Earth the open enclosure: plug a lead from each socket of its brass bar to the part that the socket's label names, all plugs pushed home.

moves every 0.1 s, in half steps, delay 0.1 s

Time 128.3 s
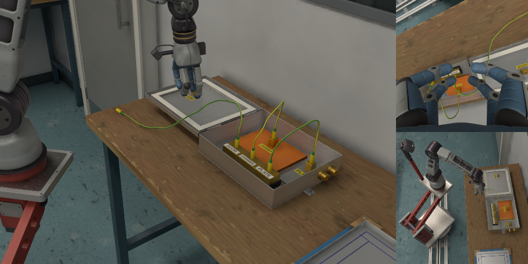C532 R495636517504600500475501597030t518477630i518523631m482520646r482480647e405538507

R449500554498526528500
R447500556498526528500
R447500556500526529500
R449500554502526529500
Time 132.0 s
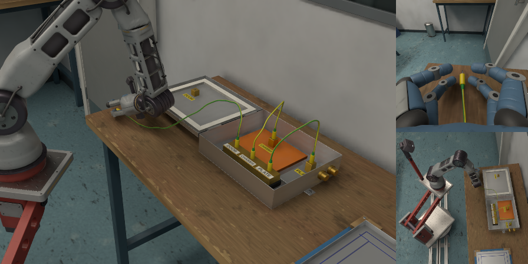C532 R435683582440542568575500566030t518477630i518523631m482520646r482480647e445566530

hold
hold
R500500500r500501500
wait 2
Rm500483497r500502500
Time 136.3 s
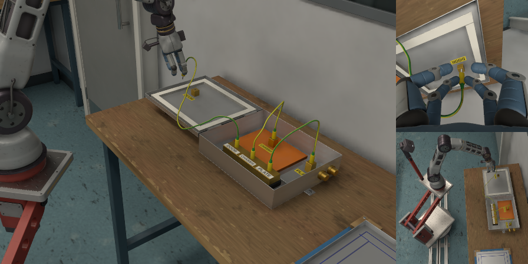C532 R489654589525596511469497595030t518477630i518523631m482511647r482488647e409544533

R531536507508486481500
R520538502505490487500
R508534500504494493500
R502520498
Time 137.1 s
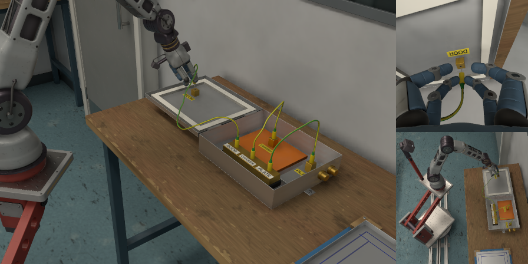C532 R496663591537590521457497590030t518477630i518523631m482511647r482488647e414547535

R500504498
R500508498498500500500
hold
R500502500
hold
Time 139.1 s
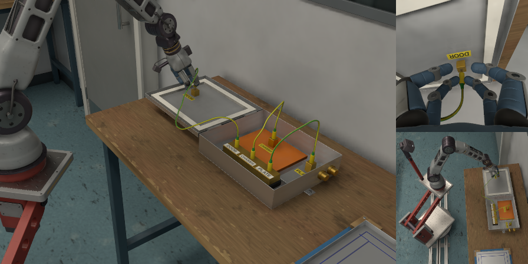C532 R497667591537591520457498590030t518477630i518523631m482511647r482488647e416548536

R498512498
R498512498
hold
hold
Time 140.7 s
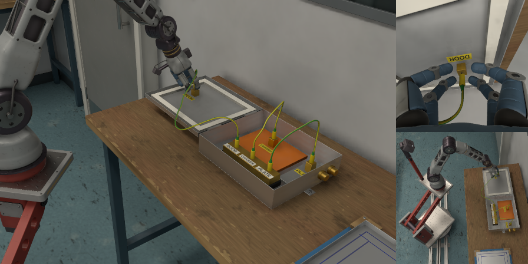C532 R497669591537591520457498590029t518478630i518523631m482520646r482480647e417549537

R502478500
R504480501
R502486500
hold
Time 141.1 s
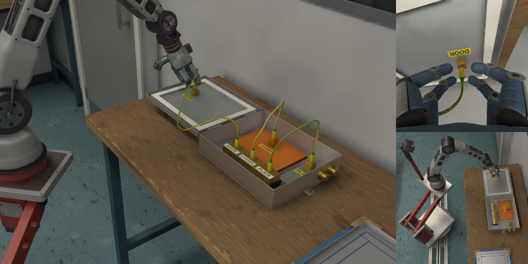C532 R498664591537591520457498590030t518477630i518523631m482520646r482480647e415548536

R500500500
hold
hold
Rm500486499r500513499
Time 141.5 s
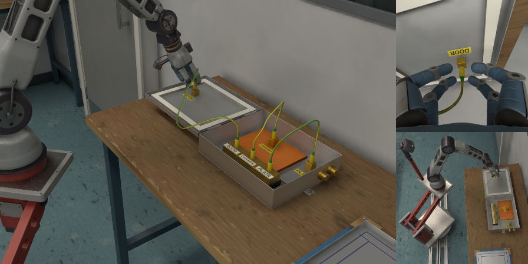C532 R498664591537591520457498590030t518477630i518523631m482520646r482480647e415548535

Rm500483497r500517497
hold
Rm500491497r500509497
Rm500486494r500514494
Rr500515493
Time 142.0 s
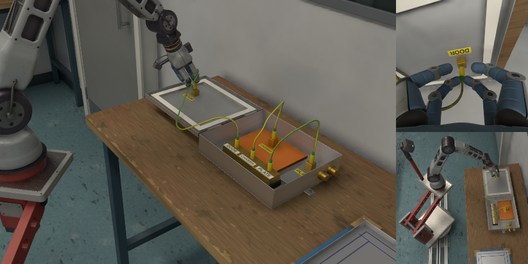C532 R498664591537591520457498590030t518477630i518523631m482509646r482491646e415548535

hold
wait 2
R500506500
R500514500
R500520500
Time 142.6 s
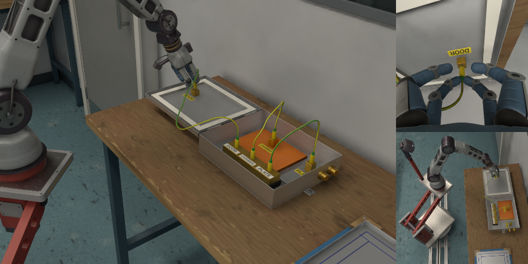C532 R498664591537591520457498590030t518477630i518523631m482509646r482491646e415548536

R500526500
R500530500
R500534500
R502534500
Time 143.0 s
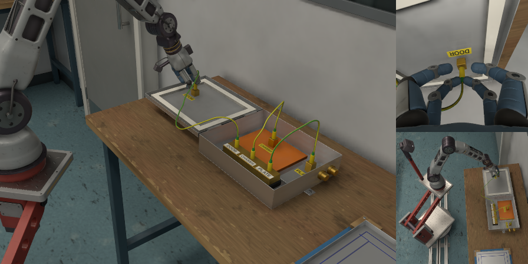C532 R498666591538590520457498590030t518477630i518523631m482509645r482491645e416549536

R500538500
R500536500
R500534500
R498528500
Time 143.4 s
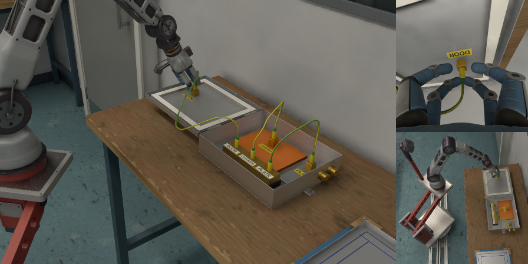C532 R499667591539590521457498590030t518477630i518523631m482509644r482491643e417549537

R498522500
R498522500
hold
hold
Rm500513499r500486499
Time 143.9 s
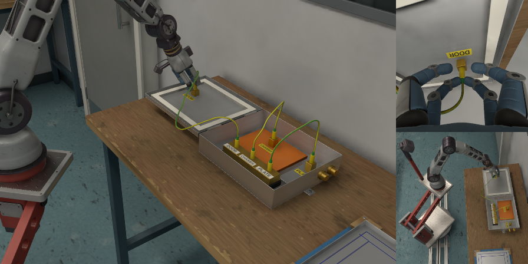C532 R499667591539590521457498590030t518477630i518523631m482509644r482491644e417549537

Rm500511498r500489498
Rm500511497r500489497
Rm500513499r500487499
Rm500504502r500495503
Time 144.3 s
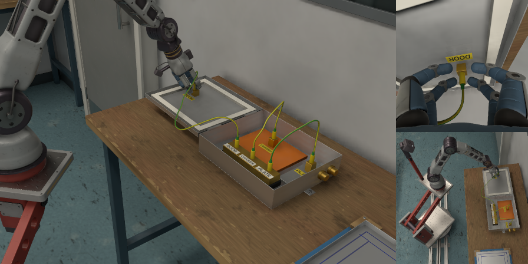C532 R498670591537591520457498590030t518477630i518523631m482519642r482481641e418550538

Rm500500504r500500505
R500498500m500496504r500504504
Rm500496502r500504502
Rm500497501
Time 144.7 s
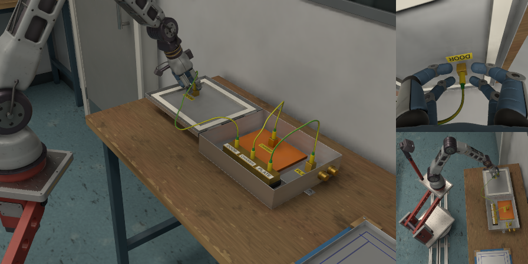C532 R498670591537591520457498590030t518477630i518523631m482521646r482479646e418550538

Rr500501501
hold
hold
R486482499t500493500i500506500m500505492r500495492
R471462500t500489502i500510501m500513485r500487485
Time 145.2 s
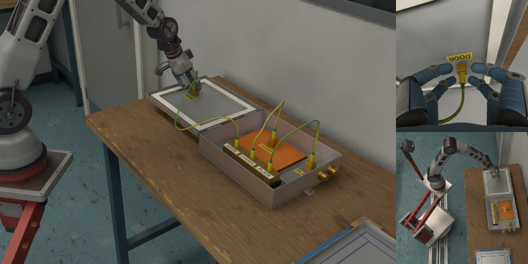C532 R498670591537591520457498590030t518477630i518523631m482520646r482480647e418550538

R457440501t500488506i500512505m500516491r500484491
R450432503t500492505r500486496
R444422502m500508501r500491501
R442422502r500497500
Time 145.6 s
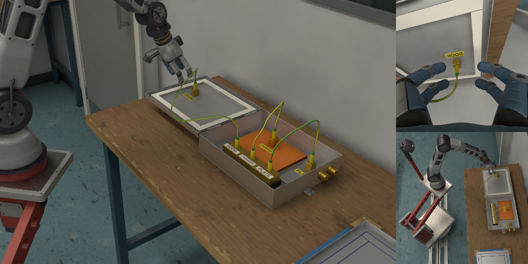C532 R489656592537591520457498590055t518464636i518535635m482534636r482466636e408544533

R441420499
R441420499
R439422497
R438424495
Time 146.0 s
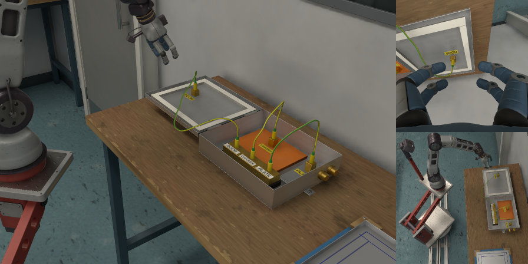C532 R476639592537591520457498590055t518464636i518536636m482536636r482464636e394538524

R433430487
R431440477
R431462469
R436482464
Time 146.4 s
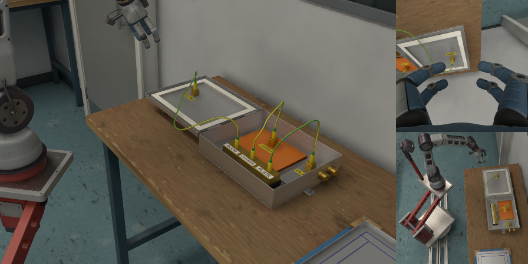C532 R462625588537591520457498590056t518464636i518536636m482536636r482464636e381534512

R446500464
R457508470
R477506483
R493502494
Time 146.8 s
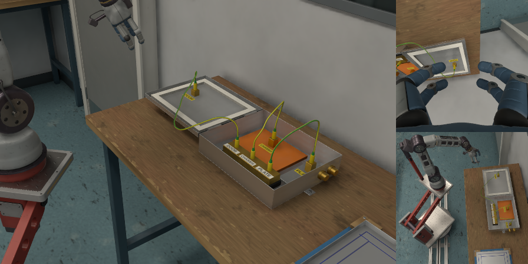C532 R451625581537591520457498590056t518464636i518536636m482536636r482464636e371533502

hold
hold
R500500500
hold
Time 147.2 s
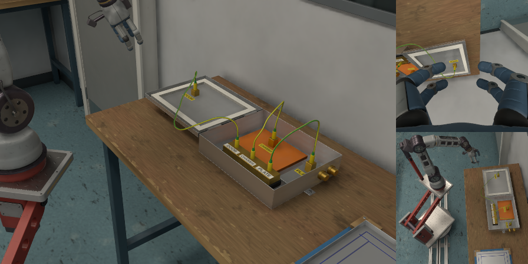C532 R451625581537591520457498590056t518464636i518536636m482536636r482464636e371533501

hold
hold
hold
hold
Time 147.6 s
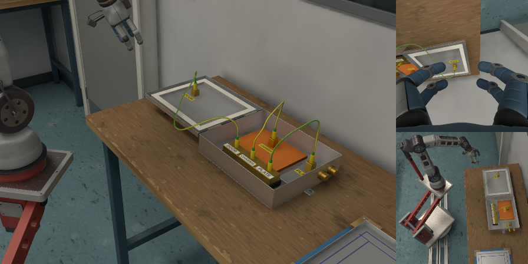C532 R451625581537591520457498590056t518464636i518536636m482536636r482464636e371533501

hold
hold
hold
hold
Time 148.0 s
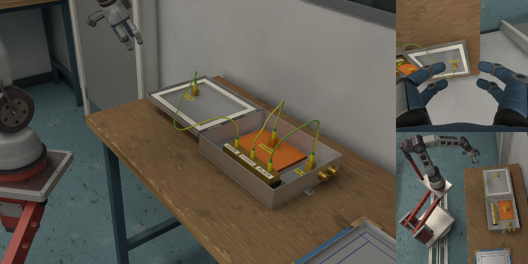C532 R451625581537591520457498590056t518464636i518536636m482536636r482464636e371533501

done
